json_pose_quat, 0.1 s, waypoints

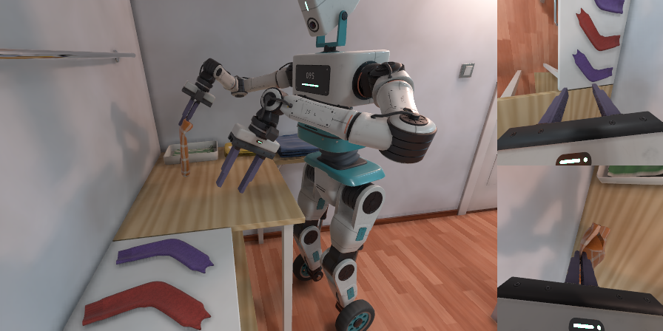R 579 -289 1068, 58 -9 -81, -80 10 -58, 4. L 532 186 985, 49 -14 -86, 87 -1 50, 60. Base. Camera 718 811 1322, -33 -86 -40, -92 38 -6
{"right": {"position": [0.579, -0.289, 1.068], "rotation": [0.198, -0.627, 0.716, -0.235], "gripper": 0.004}, "left": {"position": [0.532, 0.186, 0.985], "rotation": [0.228, 0.698, 0.665, 0.134], "gripper": 0.060}, "base": [0.000, 0.000, 0.000]}

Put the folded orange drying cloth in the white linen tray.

{"right": {"position": [0.575, -0.354, 1.067], "rotation": [0.194, -0.615, 0.725, -0.240], "gripper": 0.006}, "left": {"position": [0.531, 0.185, 0.985], "rotation": [0.226, 0.697, 0.667, 0.132]}}
